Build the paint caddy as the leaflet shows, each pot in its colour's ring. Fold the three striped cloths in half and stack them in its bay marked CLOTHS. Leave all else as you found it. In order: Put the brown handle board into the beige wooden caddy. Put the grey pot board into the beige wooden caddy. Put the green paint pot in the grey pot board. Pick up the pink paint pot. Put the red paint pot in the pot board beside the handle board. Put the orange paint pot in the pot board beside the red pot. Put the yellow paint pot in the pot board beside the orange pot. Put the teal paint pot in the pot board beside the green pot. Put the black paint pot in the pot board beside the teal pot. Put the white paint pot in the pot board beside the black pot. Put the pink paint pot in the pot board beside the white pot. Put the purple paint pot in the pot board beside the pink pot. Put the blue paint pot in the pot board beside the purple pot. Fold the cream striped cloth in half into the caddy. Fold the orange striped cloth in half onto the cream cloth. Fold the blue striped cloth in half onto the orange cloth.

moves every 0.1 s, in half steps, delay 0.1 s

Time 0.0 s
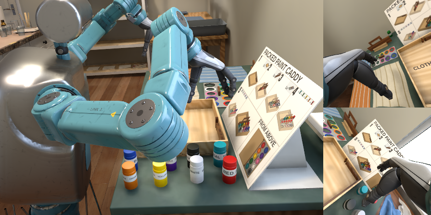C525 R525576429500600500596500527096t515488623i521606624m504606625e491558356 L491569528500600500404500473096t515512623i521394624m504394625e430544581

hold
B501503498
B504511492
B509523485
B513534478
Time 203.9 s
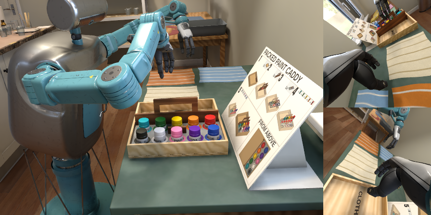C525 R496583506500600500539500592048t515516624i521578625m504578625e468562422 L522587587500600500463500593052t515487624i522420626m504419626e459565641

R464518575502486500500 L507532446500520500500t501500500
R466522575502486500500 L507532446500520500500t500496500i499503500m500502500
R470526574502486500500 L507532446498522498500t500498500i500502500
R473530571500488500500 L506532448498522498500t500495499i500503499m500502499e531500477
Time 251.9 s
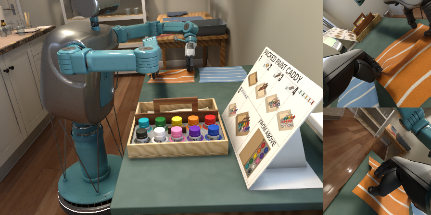C525 R481622616501600504514496599041t515518624i521574625m504574625e479574518 L529619623500600501505499600000t511455622i522445626m504438624e482574695

R501512492t500505500i500497500m500498500
R502512498498500500500t500499501i500502501
R500510500
R500508500
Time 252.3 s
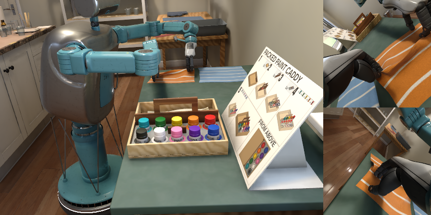C525 R481625613501600504515496599036t515522624i521572625m504573625e478575515 L529619623500600501505499600000t511455622i522445626m504438624e482574695

Rt500499500m500501500
R499506496 L500500498
R499506492500498500500e499496492 L500502498498498502500
R500504486500494500500t500498500 L497502496
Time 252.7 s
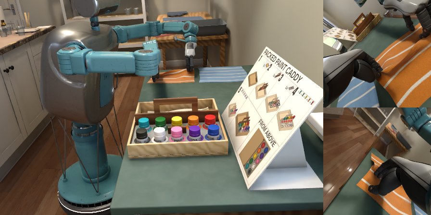C525 R481625613501600504514496599036t515522624i521573626m504574625e478575515 L529619623500600501505499600000t511455622i522445626m504438624e482574695

R499504482500492500500 L497500494500498500500
R500504478500492500500t500494501 L497500492
R500504476500492500500 L497502492500496500500
R500504474500492500500t500492501 L497502492
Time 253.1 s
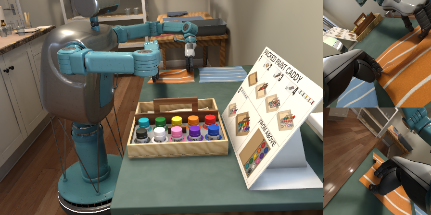C525 R481625610501600504509496600034t516524624i521573626m504574625e478575512 L528619621500600500504500600000t511455622i522445626m504438624e482574695

R502504473500490500500 L497502492500498500500
R502504473500490500500t499491501 L496500490500498500500
R502504475500490500500 L496502490500496500500
R500504476500492500500t499491501 L496502490
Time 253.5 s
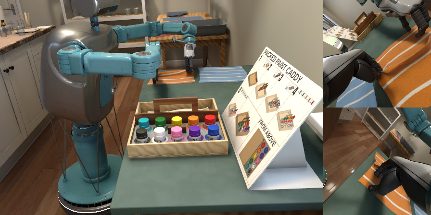C525 R481625605501600504502496600036t516522624i521573626m504574625e477576508 L528619620499600500501500600000t511455622i522445626m504438624e482574695

R502504473500492500500t499492501 L497502492500498500500
R502506473498490500500t499492501 L497502492500498500500
R502506473498490500500t499492501 L497502492500496500500
R502506475500490500500 L497502492
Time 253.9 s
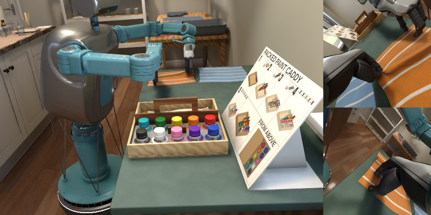C525 R481625601500600504497496600037t516521624i521573626m504574625e476576504 L527620618499600500500500600000t511455622i522445626m504438624e482574695

R504504475500490502500t498491501 L497500492500498500500
R504506475500492502500 L496500490500498500500
R504506477500492500500 L497502492500498500500
R503506481 L497502494500498500500
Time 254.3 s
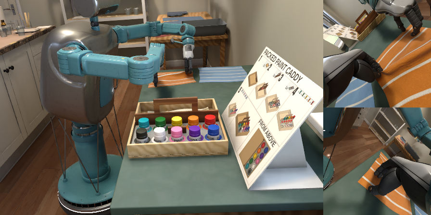C525 R482625596500600504490496599038t515521625i521573626m504574625e474578500 L526620616500600500497500600000t511455622i522445626m504438624e482574694

R502506486498496500500 L499502496500498500500
Rt499492500
hold
Rt500492500
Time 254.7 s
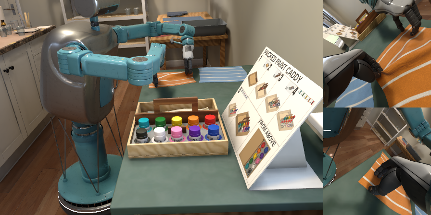C525 R482625594500600504487496599038t514520625i521573626m504574625e474578499 L526620616500600500496500600000t511455622i522445626m504438624e482574694

hold
Rt501493501
hold
Rt501494501
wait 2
R502500498i500501500e500494498
R500496500t502491500i500503500m500502500e500490498
R499488504
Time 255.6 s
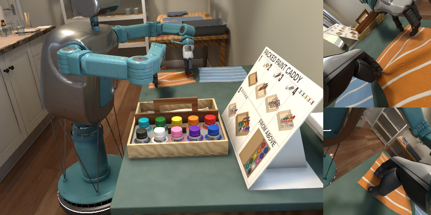C525 R482625594500600503487497599043t515516625i521574626m504574625e474577499 L526620616500600500496500600000t511455622i522445626m504438624e482574694

R498482511t500499500i500503500m500503500
R497482521500502500500t499503500m500503500
R497488529500504500500t499502500i500503500m500504500 L500500500
R496494535502504500500t500501500
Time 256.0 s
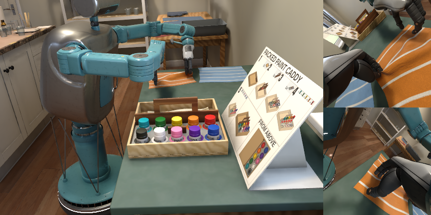C525 R482622596500600503488497599049t516513625i521577626m504577625e475575501 L526620616500600500496500600000t511455622i522445626m504438624e482574694

R496498537502504500500t500499500i500503500m500503500
R496498537500504500500i500503500
R496498539t500498500m500502500
R496498539500502500500t500498500i500503500m500502500
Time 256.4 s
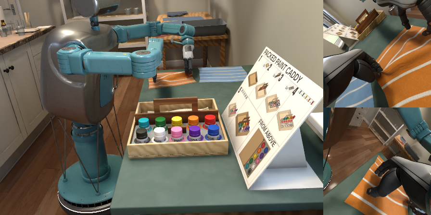C525 R481621605500600504491496600053t515513625i521581626m504581626e477574507 L526620616500600500496500600000t511455622i522445626m504438624e482574694

R496498537500504500500t500498500m500502500
R498500537t500497500i500503500m500503500e508490533
R498504535502502500500
R498512525
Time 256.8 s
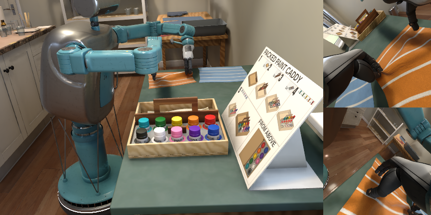C525 R480621612500600503492497600057t515511625i521583626m504583625e478573515 L526620616500600500496500600000t511455622i522445626m504438624e482574694

R496516515500502500500
R497516509
R499512506
hold
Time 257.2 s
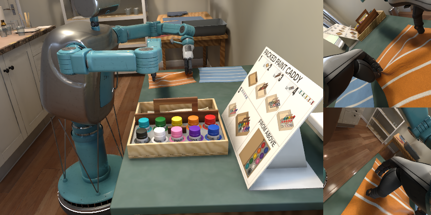C525 R479624616500600504494496600060t515510625i521584626m504584625e479574519 L526620616500600500496500600000t511455622i522445626m504438624e482574694

R500502500
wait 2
R502502500
R500504500
R500506500
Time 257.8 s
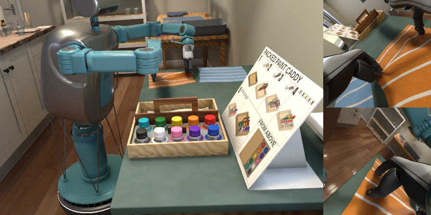C525 R480625616500600504494496600060t515510625i521584626m504584625e479575519 L526620616500600500496500600000t511455622i522445626m504438624e482574694

R500506500
R500506500
R500508500
hold
R500506500
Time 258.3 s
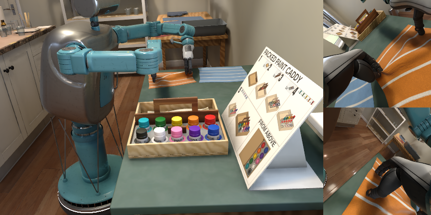C525 R479625616500600503494497600061t515509625i521584626m504584625e479575519 L526620616500600500496500600000t511455622i522445626m504438624e482574694

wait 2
Rt500501500
Rt500501499
Rt500505500i500496500m500495500
R500504500
Rm500495500
R500504500t500505500i500495500m500495500
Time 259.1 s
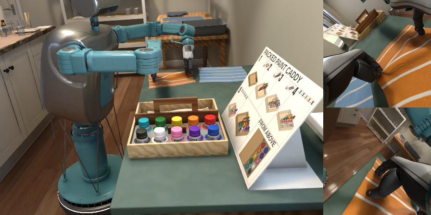C525 R479625616500600503494497600057t515509624i521582626m504581626e479575520 L526620616500600500496500600000t511455622i522445626m504438624e482574694

R500506500i500495500m500495500
Ri500495500m500495500
Rt500505500i500494500m500495500
Ri500494500m500495500
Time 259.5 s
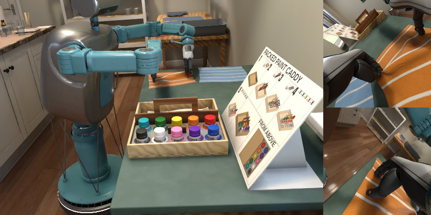C525 R479625616500600503494497600051t515510624i521576626m504575625e479575519 L526620616500600500496500600000t511455622i522445626m504438624e482574694

R500504502t500506500i500494500m500495500
Ri500493500m500495500
Rt500501500i500493500m500495500
Ri500493500m500494500
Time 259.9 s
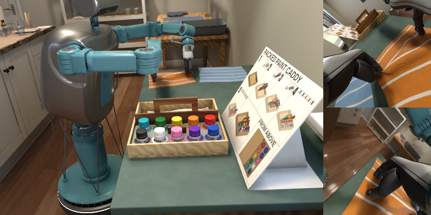C525 R480625616500600503494497600045t515510624i521570626m504570626e479575520 L526620616500600500496500600000t511455622i522445626m504438624e482574694

Ri500493500m500494500
R500506500t500502500i500493500m500494500
Ri500493500m500494500
Ri500493500m500494500
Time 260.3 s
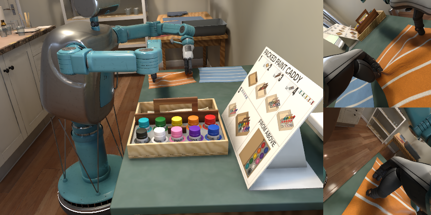C525 R480625616500600503494497600037t515509624i521560626m504562626e479575520 L526620616500600500496500600000t511455622i522445626m504438624e482574694

Ri500493499m500494499
R500504500i500492499m500494500
Ri500493499m500495500
R500506500i500494499m500495500
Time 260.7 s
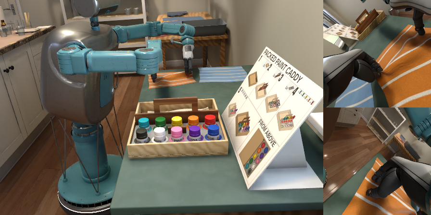C525 R480625616500600503494497600029t515510624i521552626m504555625e479575520 L526620616500600500496500600000t511455622i522445626m504438624e482574694

Rm500494500
Rt500507500i500501500m500497500
Rt500512500i500499500m500498499
Rt501517499i500496499m500497498
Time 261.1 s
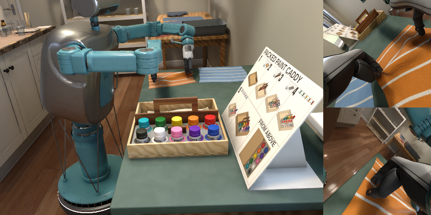C525 R480625616500600503494497600022t515510624i521545624m504549626e479575519 L526620616500600500496500600000t511455622i522445626m504438624e482574694

Rt501518498i500495498m500497498
R500504502t501518498m500496499
Rt501515498
Rt500509499
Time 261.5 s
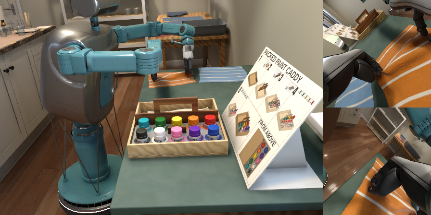C525 R480625616500600503494497600006t516522624i521540622m504546624e479575519 L526620616500600500496500600000t511455622i522445626m504438624e482574694

R498504502t500507499m500499500
Rt500506499
Rt500507499
R500506500
hold
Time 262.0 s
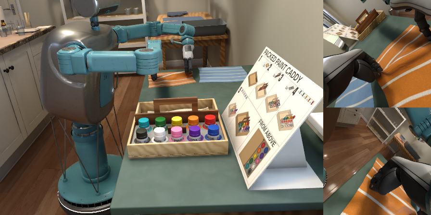C525 R480626616500600503494497600000t515528623i521540622m504544624e479575519 L526620616500600500496500600000t511455622i522445626m504438624e482574694

hold
hold
hold
R500504502
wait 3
R498498502t501513497i499496498m501497499
R499490504t501516496i499494497m501497498
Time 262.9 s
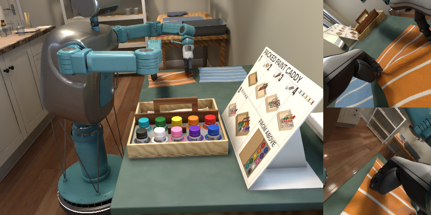C525 R480626616500600503494497600000t515529623i521541622m504544624e479575519 L526620616500600500496500600000t511455622i522445626m504438624e482574694

R499484504500500498500t501506498i500504501m500508501
R500486502498500498500t500488501i502525505m499526504
R500492502t500476502i502540503m499538503
R500496502498500500500t500476502i501537502
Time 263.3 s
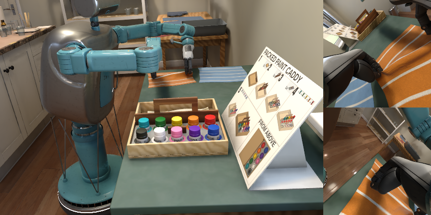C525 R479623617500600502494498600013t515529623i521554626m504558626e479574520 L526620616500600500496500600000t511455622i522445626m504438624e482574694

R498498502i500521499m500516499
Ri500509499m500509499
Ri500503499
hold
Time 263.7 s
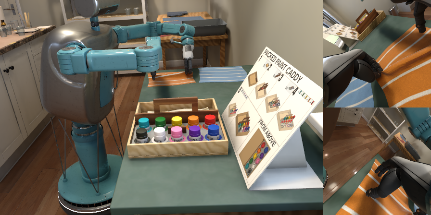C525 R479623617500600502494498600058t515509625i521583626m504581626e479573521 L526620616500600500496500600000t511455622i522445626m504438624e482574694

hold
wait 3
R500504500
R500508500
R500508500
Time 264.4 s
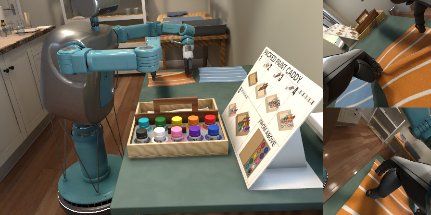C525 R479623617500600502494498600062t515508625i521585625m504585626e479573521 L526620616500600500496500600000t511455622i522445626m504438624e482574694

R500506500
hold
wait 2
R500502500
R500506500
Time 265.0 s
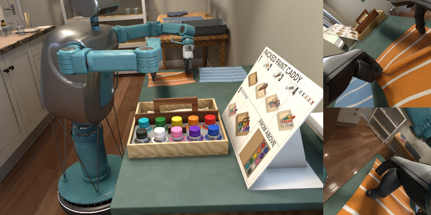C525 R479624617500600502494498600062t515508625i521585625m504585626e479574521 L526620616500600500496500600000t511455622i522445626m504438624e482574694

R500508500
R500508500
R500508500
R500510500
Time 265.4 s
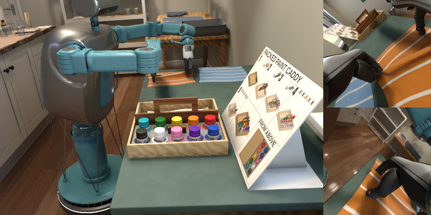C525 R479625617500600502494498600062t515508625i521585625m504585626e479575521 L526620616500600500496500600000t511455622i522445626m504438624e482574694

hold
hold
hold
Rm500501500
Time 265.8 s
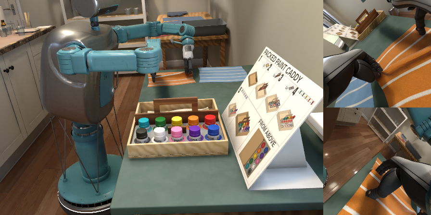C525 R479626617500600501494499600063t515508624i521585625m504585625e479575521 L526620616500600500496500600000t511455622i522445626m504438624e482574694

Rt500501500
R502506498t500502500
hold
R500508500
R500508500
Rt500502500
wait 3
R500506500500500500500
R500506500498500500500
hold
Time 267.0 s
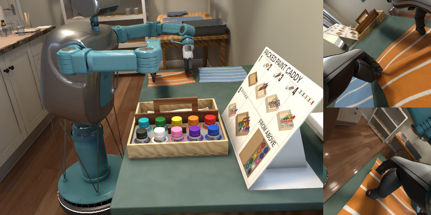C525 R479626617501600501494499600063t515508624i521585625m504585625e479574521 L526620616500600500496500600000t511455622i522445626m504438624e482574694

R500508500m500501500
Rt501503500
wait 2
Rt500506500i500495500m500495500
R500506500
Rt500501500
Ri500495500m500495500
R502508498i500495500m500495500
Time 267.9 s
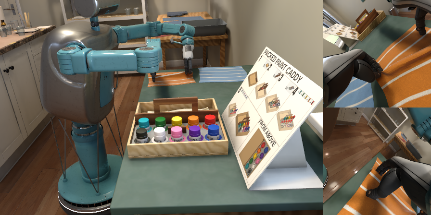C525 R479626617501600500494500600060t515508624i521583625m504582625e479574522 L526620616500600500496500600000t511455622i522445626m504438624e482574694

R502508498498500500500i500495500
Ri500495500m500495500
Rm500495500
Ri500495500
Ri500495500m500495500
Ri500495500m500495500
Ri500495500m500498500
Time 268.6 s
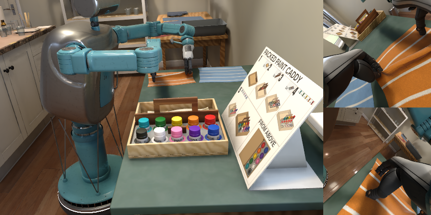C525 R479626618501600501494499600056t515507624i521579626m504577626e479575522 L526620616500600500496500600000t511455622i522445626m504438624e482574694

Ri500495500m500499500
Ri500494500
hold
Rt500507500i500495499m500497499
Rt501519499i499488498m500494499
Rt502529496i499481496m500490498
Rt502532494i499480495m500490497
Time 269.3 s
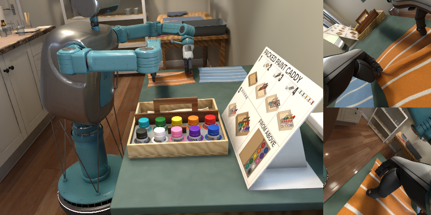C525 R479626617501600500494500600047t515512624i521573625m504573625e479575522 L526620616500600500496500600000t511455622i522445626m504438624e482574694

Rt502530493i500485496m500490498
Rt502521494i500489498m500490499
Ri500491498m500491499
Rt501510497i500490498m500492499
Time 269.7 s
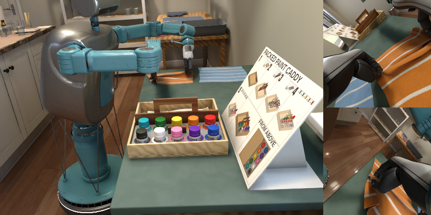C525 R479626617501600500494500600005t517540620i521557622m504561623e479575522 L526620616500600500496500600000t511455622i522445626m504438624e482574694

R500506498t501512496i499488497m500493499
Rt501513495i499487496m500493499
R499508496t502515494i499487495m501493498
Rt502516494i500486495m501492498
Rt502517494i500485495
Rm500492498
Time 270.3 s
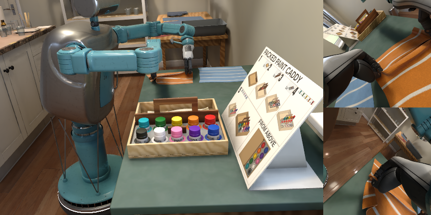C525 R479626618501600500494500600001t516539621i520555623m505555623e479575522 L526620616500600500496500600000t511455622i522445626m504438624e482574694

Rt502519493i499484494m500491497
R499510496t502520492i498483493m500490496
hold
Rt502521491
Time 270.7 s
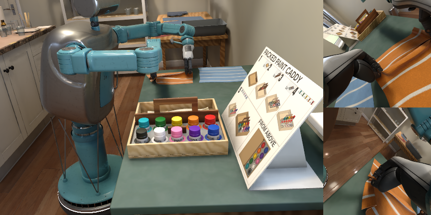C525 R479626618501600501494500600000t516539622i521554624m504554625e479575522 L526620616500600500496500600000t511455622i522445626m504438624e482574694

Ri500482493m501491496
Rm501491496
Rm501490496
Rt502522490
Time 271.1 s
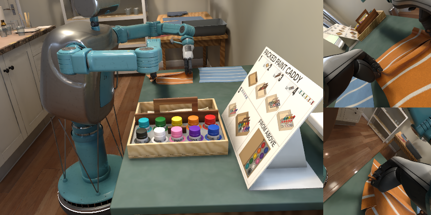C525 R479626618501600501494499600000t517538622i523552625m504554625e479575522 L526620616500600500496500600000t511455622i522445626m504438624e482574694

Rt502523490m500489495
hold
R499506494 L500494500
R499500494i495483492m501489495 L500488500
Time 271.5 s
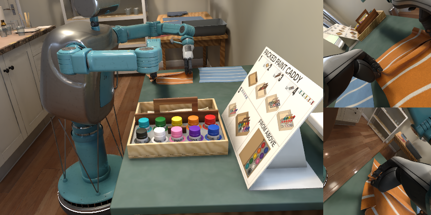C525 R479626618501600501494499600000t517538622i524552625m503554625e479575522 L526620616500600500496500600000t511455622i522445626m504438624e482574694

R499486494498502500500t502524490 L500476498
R499470496 L502466498500502500500e502480498
R500456498500504502500m502489495 L502456498
R500448500500504502500t502525489i495483492 L502450498500504500500
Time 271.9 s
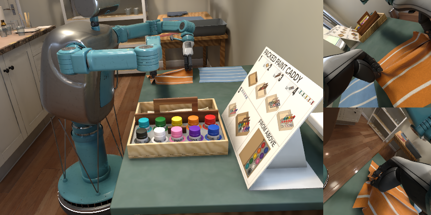C525 R479623617501600499495501600000t517537623i524551625m503553625e479572521 L526615615500600500497500600000t511455622i522445626m504438624e483572694

R502444498498504500500 L502446498
R502444498498504500500 L501444496500502500500
R501446492500504500500 L501446492500502500500
R502450486500504500500i496482491 L502450486500504500500
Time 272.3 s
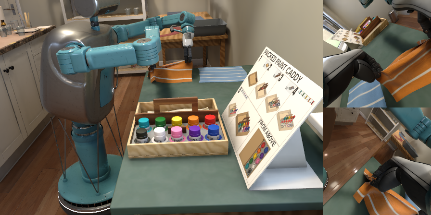C525 R480610616500600499498501600000t517537623i523552625m505552626e479566521 L526603615500600500499500600000t511455622i522445626m504438624e484568693

R503454479500504500500e495470481 L502456477
R502458473500504502500e494472475 L503458471500502500500
R504462465t502526489 L504460465500504500500
R505466459500504500500 L506464461e520476464
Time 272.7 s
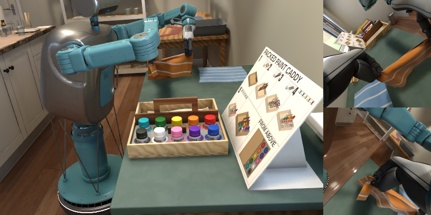C525 R480601612500600499501501600000t516537623i521552625m505552626e478560517 L526594611500600500501500600000t511455622i522445626m504438624e487564688

R503470459 L504470461500502500500e517476467
R502474465500504500500i498481491m500489494 L502476463500502500500
R504480473 L504482473
R503488481 L503488481500502498500
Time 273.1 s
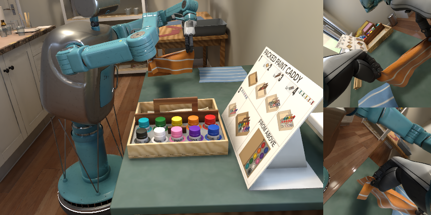C525 R481594603500600500504500600000t516537623i521552625m506552626e476558510 L527587602499600500504500600000t511455622i522445626m504438624e491559681

R500494490498500500500 L502492489
hold
R500500500
hold
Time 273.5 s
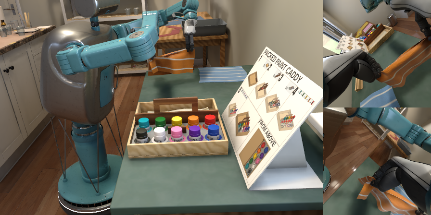C525 R481592601500600499504501600000t516537623i521552625m507552626e476557508 L528585600500600500504500600000t511455622i522445626m504438624e492558678

hold
hold
hold
hold
